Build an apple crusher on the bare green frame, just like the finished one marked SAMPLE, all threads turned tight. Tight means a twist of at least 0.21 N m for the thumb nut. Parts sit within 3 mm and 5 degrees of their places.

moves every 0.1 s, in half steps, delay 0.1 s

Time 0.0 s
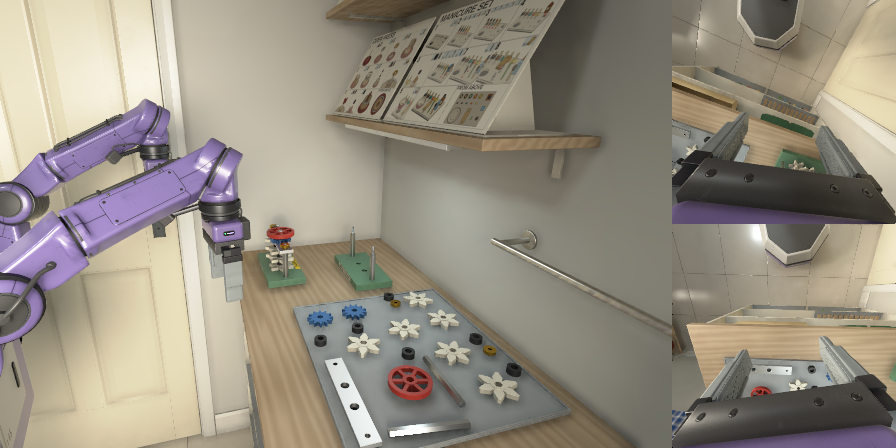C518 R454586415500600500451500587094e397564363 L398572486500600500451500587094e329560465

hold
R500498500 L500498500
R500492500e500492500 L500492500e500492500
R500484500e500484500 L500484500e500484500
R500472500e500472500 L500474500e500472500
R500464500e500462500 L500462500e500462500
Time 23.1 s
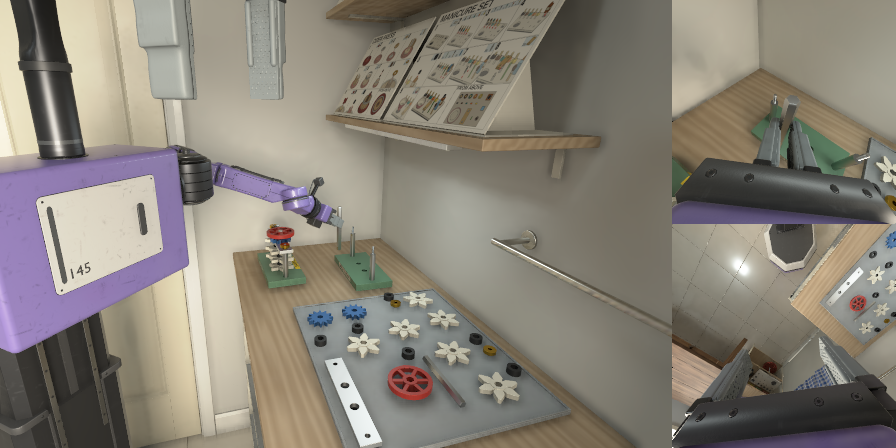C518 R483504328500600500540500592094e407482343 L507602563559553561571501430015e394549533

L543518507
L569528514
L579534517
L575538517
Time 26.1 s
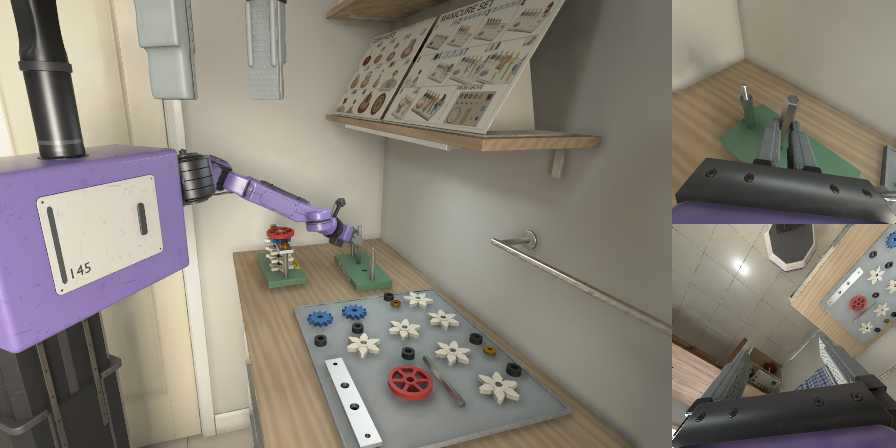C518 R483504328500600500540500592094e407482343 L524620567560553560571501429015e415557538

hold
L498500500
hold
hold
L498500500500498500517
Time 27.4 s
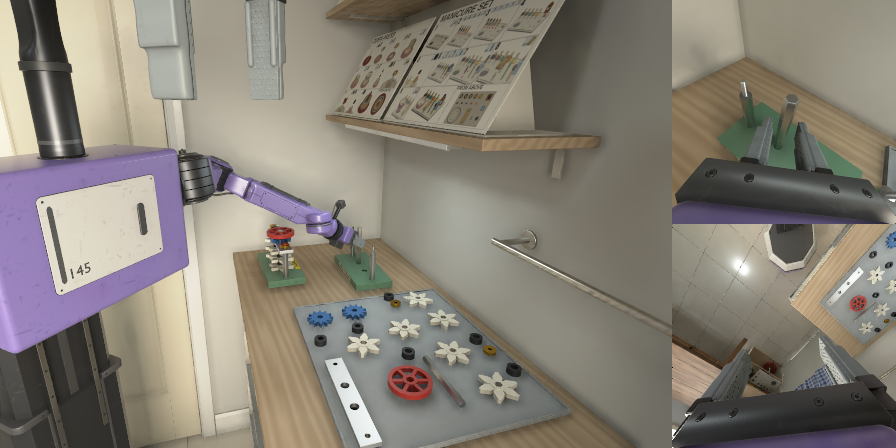C518 R483504328500600500540500592094e407482343 L524621567559553561571501430032e415557538

L464466466e460478497
L446438445498500502500e438470493
L441414439494498501500e431460490
L453400440488494503500
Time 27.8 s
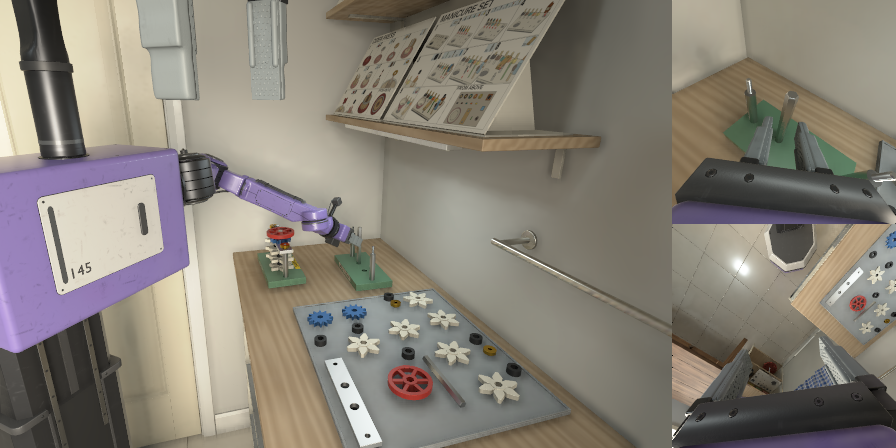C518 R483504328500600500540500592094e407482343 L519615561559554560571500430032e407553537

L478400447483490504500
L524430448475486507500
L569466446469484510500
L605502442460480512500
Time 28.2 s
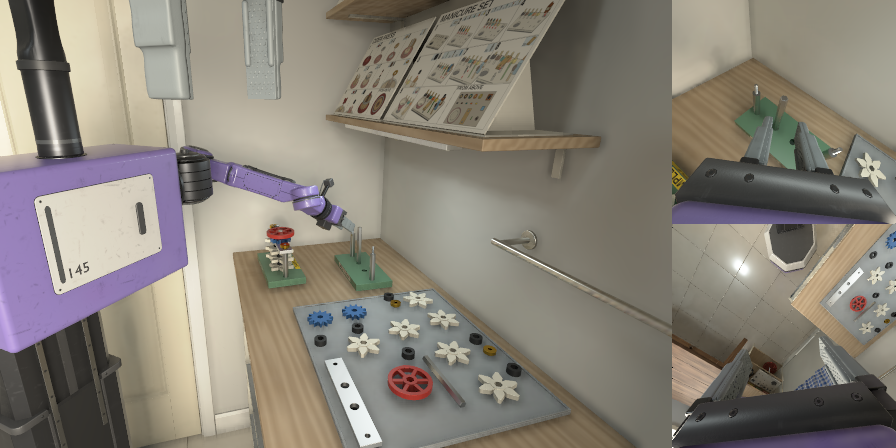C518 R482504328500600500540500592094e407482343 L516601553555561558575495434032e408549537

L624518438458478511500
L628526436456478511500
L629524432456478511500
L625524430456478511500
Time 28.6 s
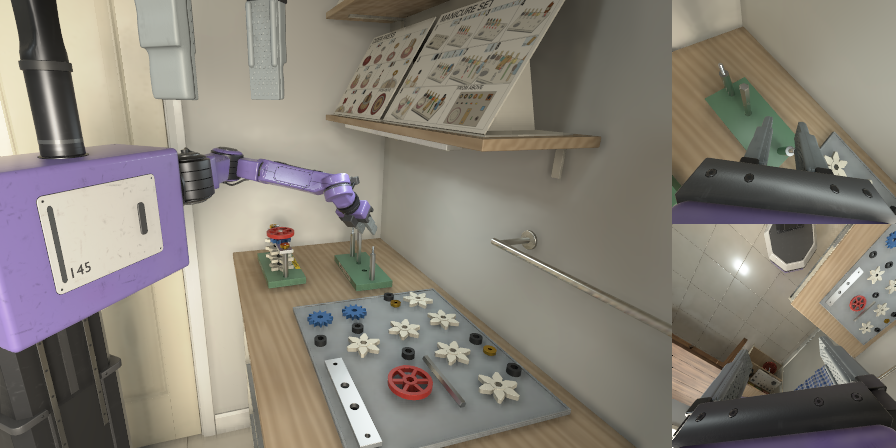C518 R483504328500600500540500592094e407482343 L536604543544576547583486446032e434550538

L623524426456476511500
L620528419456476511500
L615530411456478511500
L603530395457478509500
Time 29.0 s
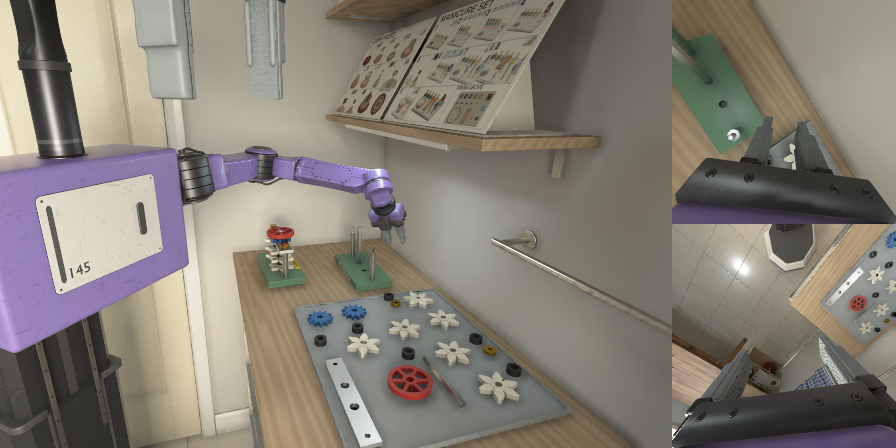C518 R483504328500600500540500592094e407482343 L556608531533589532590481462032e460547529

L586530381455478509500e608492420
L564530368455476509500e589502426
L541530358455476509500e568510435
L517530351456476511500e546510449
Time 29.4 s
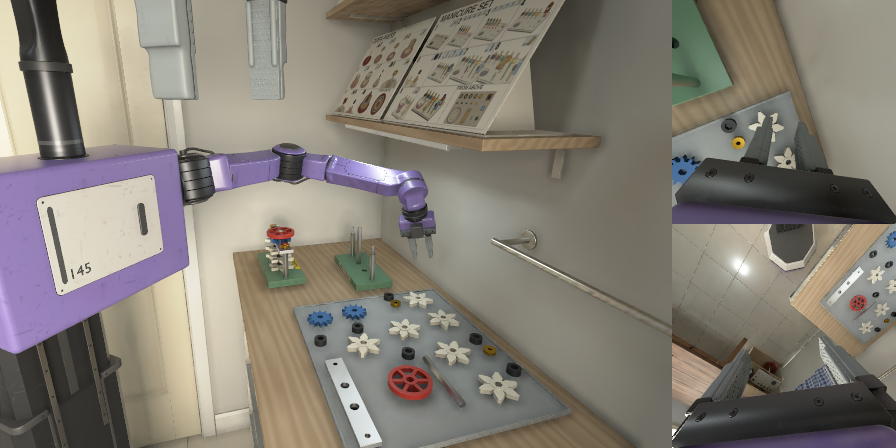C518 R483504328500600500540500592094e407483343 L570613512524596512595479479032e476546516

Re498494500 L495530348456478511497e528514467
L477526350456478511500
L463526351454478511500
L453522352454478511500
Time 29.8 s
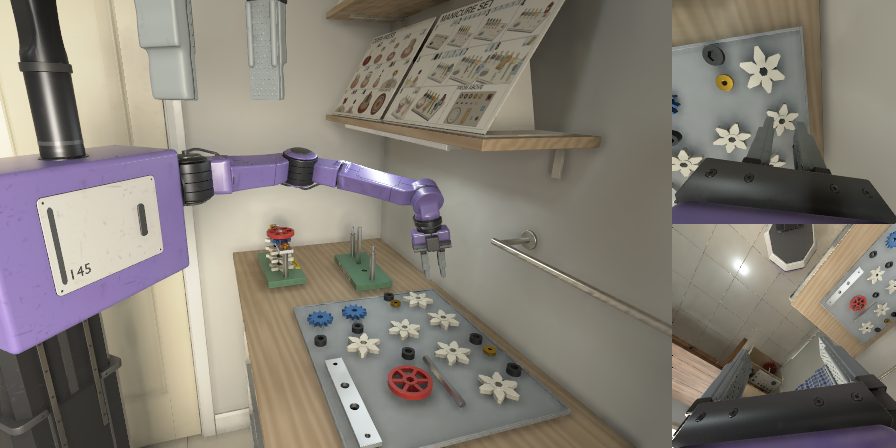C518 R483504328500600500540500592094e407482343 L570618487518598491598482497029e480548512

L447522353454476511500
L444520355454476513500
L446522355454476511500
L454526356456478511500
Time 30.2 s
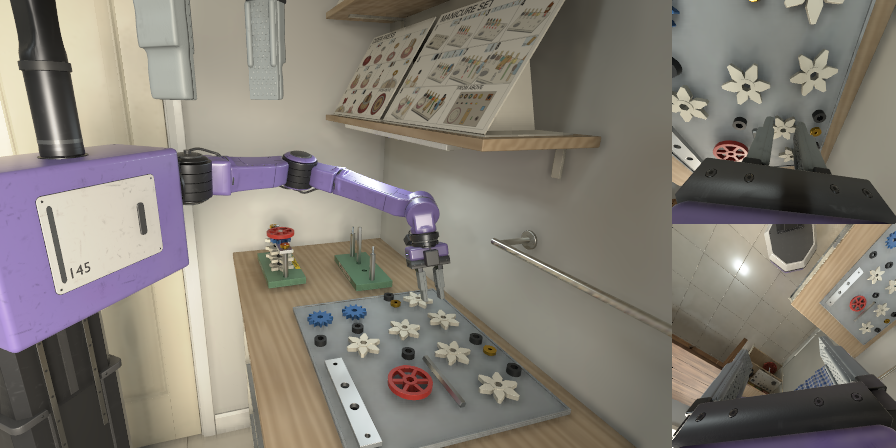C518 R483504328500600500540500592094e407482343 L562621463515594469598489514029e479551513

L464532357461480510500
L484540363469486508500
L498548375477490505500
L512546401
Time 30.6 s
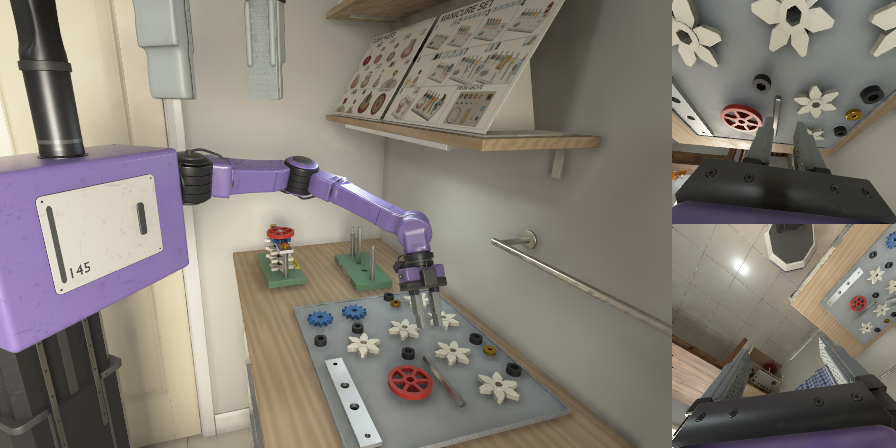C518 R483504328500600500540500592094e407482343 L557626439514587452597499525029e482555508

L514540429
L513526461
L506512483
hold
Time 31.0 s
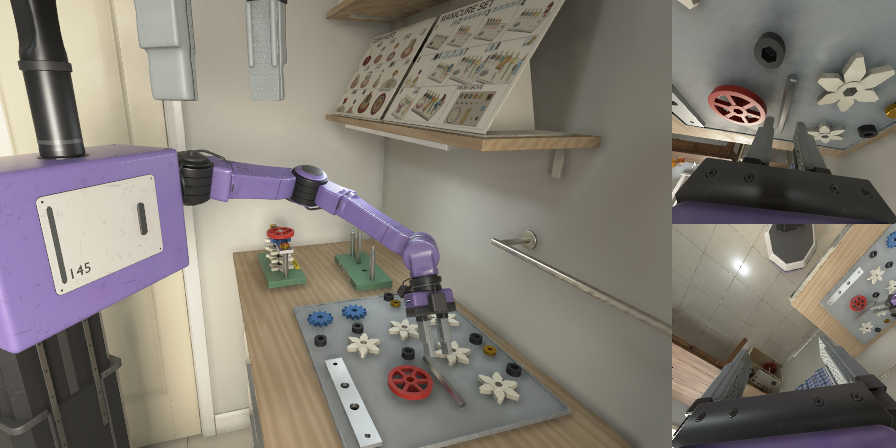C518 R483504328500600500540500592094e407482343 L559633428514585449596501527029e486558501

hold
hold
hold
hold
hold
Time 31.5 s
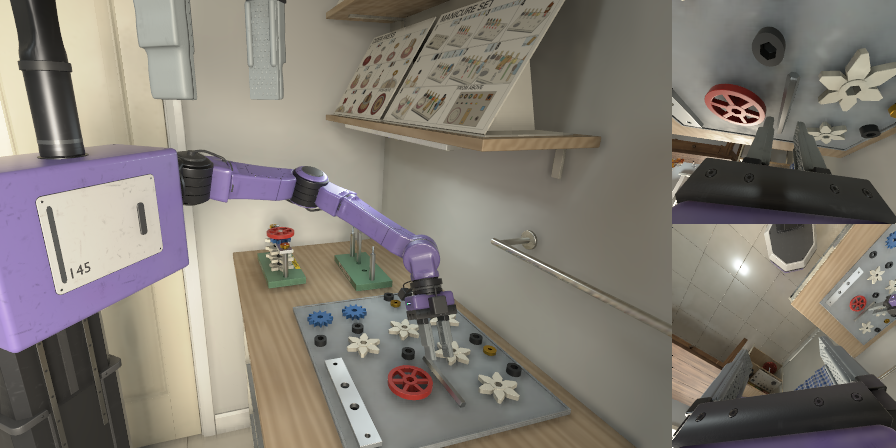C518 R483504328500600500540500592094e407482343 L559633428514585449596500527029e486558501

L500502502
hold
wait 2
L500520498500498500500
L500538498
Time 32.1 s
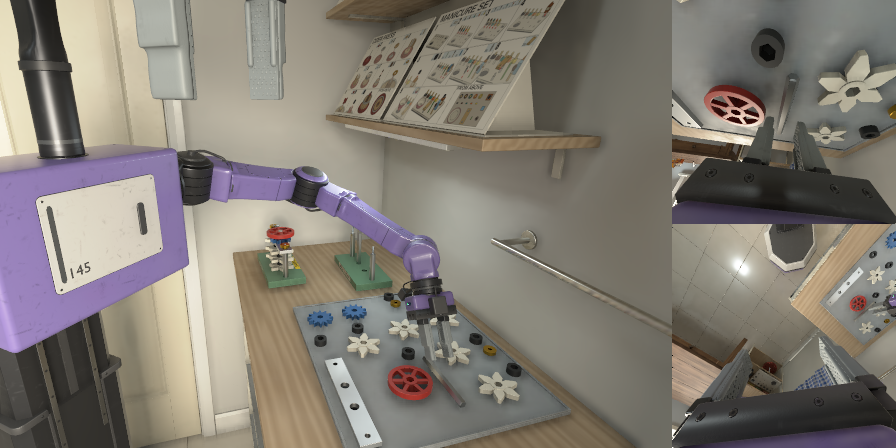C518 R483504328500600500540500592094e407482343 L559633428514585449596500527029e486558501

L498550498
L500544500
L498532500
L500518500
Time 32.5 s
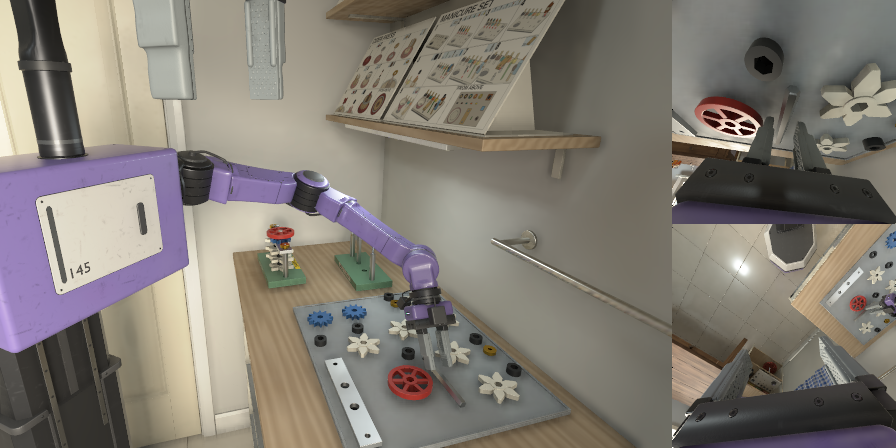C518 R483504328500600500540500592094e407482343 L559640427514585449596500528029e487562499

hold
L500502500
hold
L500500500500500500471
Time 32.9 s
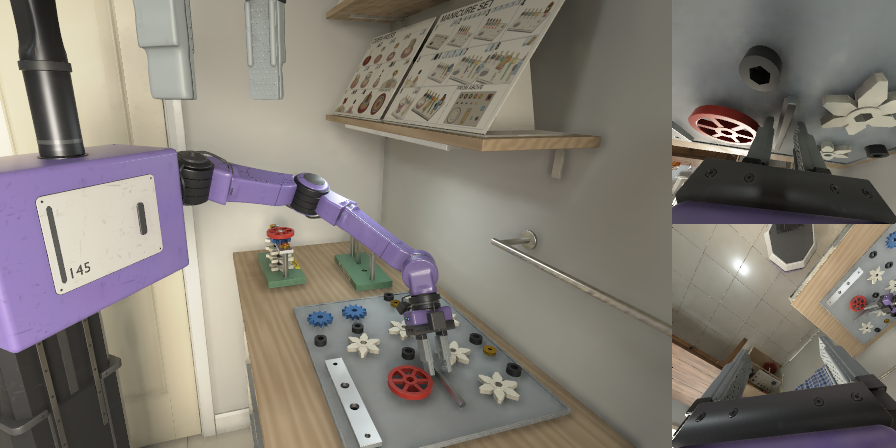C518 R483504328500600500540500592094e407482343 L559642428515585449596500528029e487562498

hold
hold
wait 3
L498474500
L500444502e494482519
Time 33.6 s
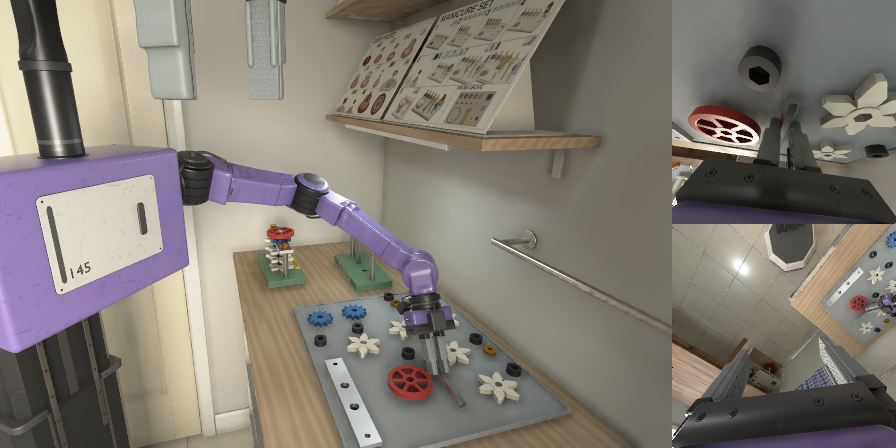C518 R483504328500600500540500592094e407482343 L559642428515585449596500528015e487562498

L501402508500502498500
L504378521502504498500
L506370539505512493500
L509376559507522489500
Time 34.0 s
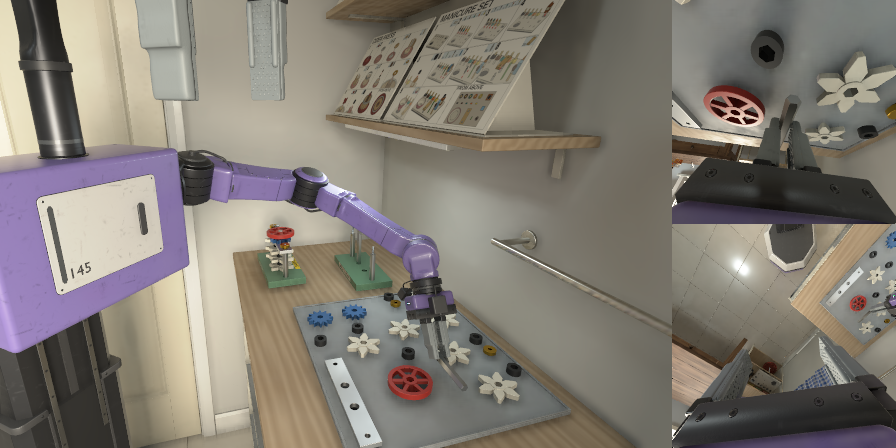C518 R483504328500600500540500592094e407482343 L559627429515585450596499527015e485555504

L513396576512532483500
L518416587514536480500
L519436595517538476500
L520448601517538474500
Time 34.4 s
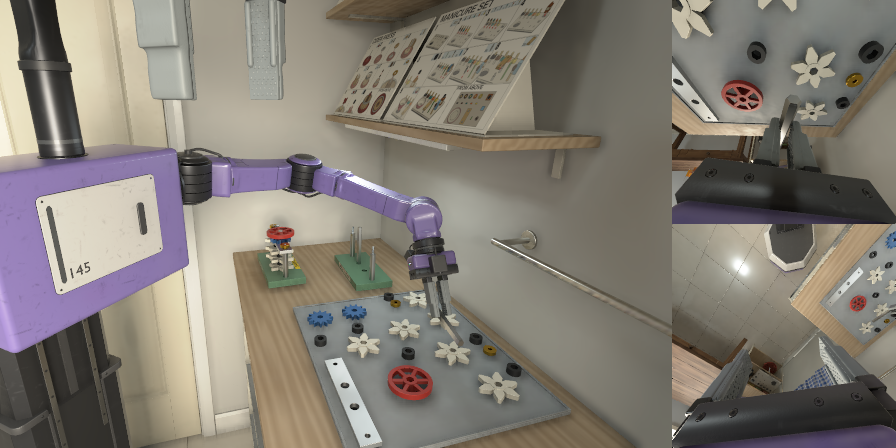C518 R483504328500600500540500592094e407482343 L561611441515587453599489510015e481549510

L520456605517538472500
L520462607517538472500
L520466607517536472500
L518466609518534470500
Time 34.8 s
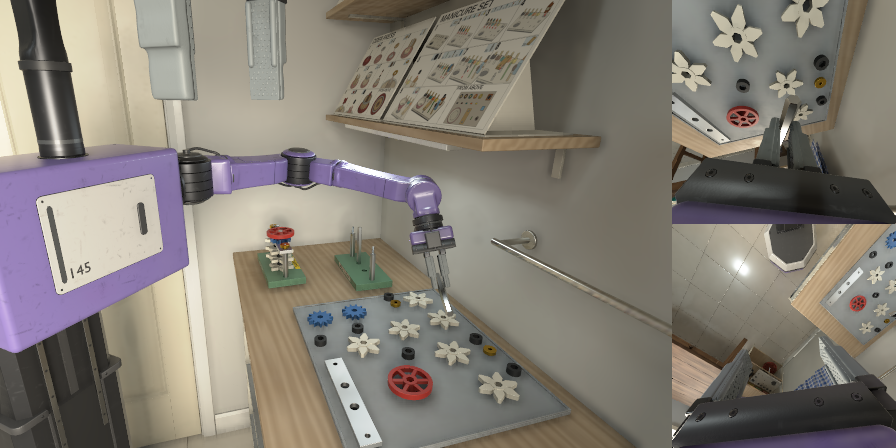C518 R483504328500600500540500592094e407482343 L565604458519589458596474487015e477547515

L514470608520534470500
L507470610520532468500
L501474609522532468500
L497476608522530468500
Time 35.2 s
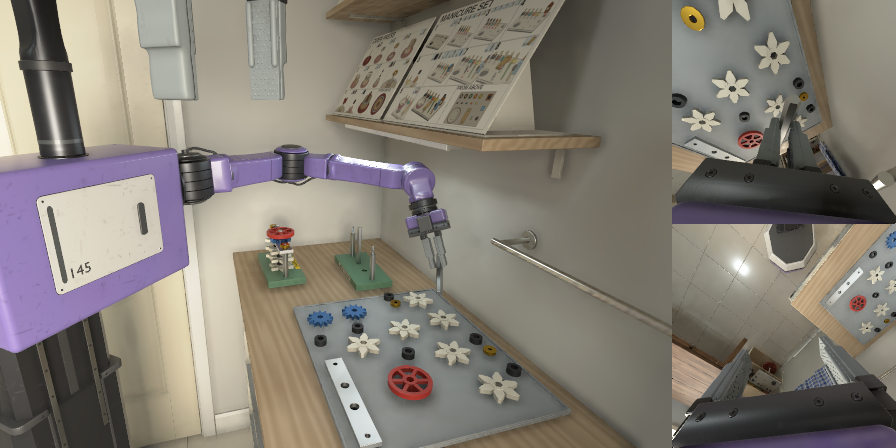C518 R483504328500600500540500592094e407482343 L567599476526589464585461466015e471546521

L492482608524528469500
L488486607524526469500
L482488607526526467500
L478490606526526467500
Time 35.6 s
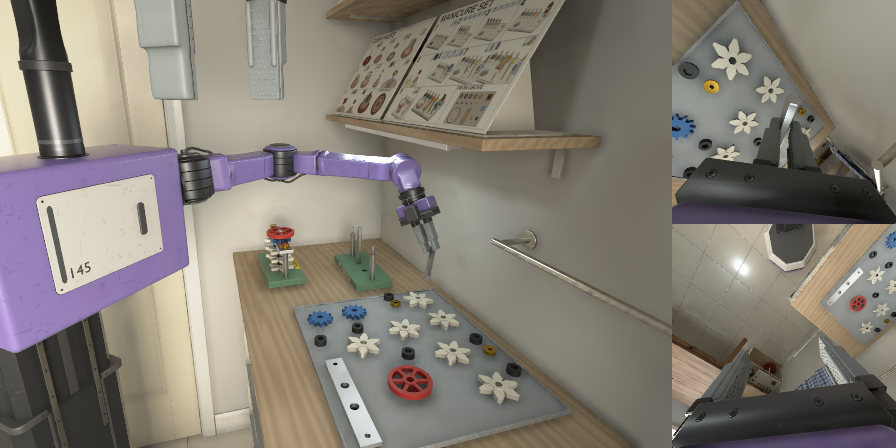C518 R483504328500600500540500592094e407482343 L566596494537588470570452447015e462546528

L474492602528526467500
L470494599528524467500
L467496597530522469500
L465498597530520469500e422502531
